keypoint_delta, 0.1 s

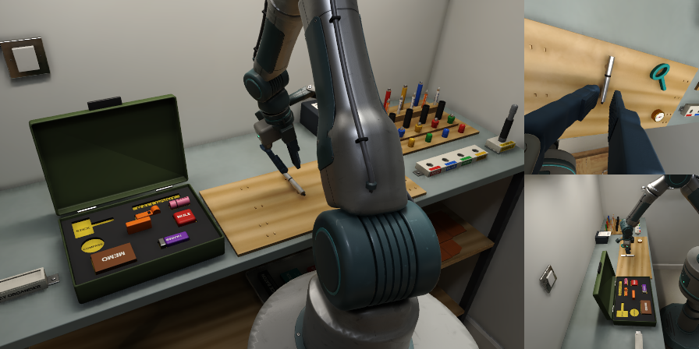R 93 625 943, 31 95 11, 88 -33 35, 21. Base. Camera 1572, 1 57 82, 100 -2 0

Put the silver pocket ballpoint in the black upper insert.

R515525511501499505499499510 B500500500
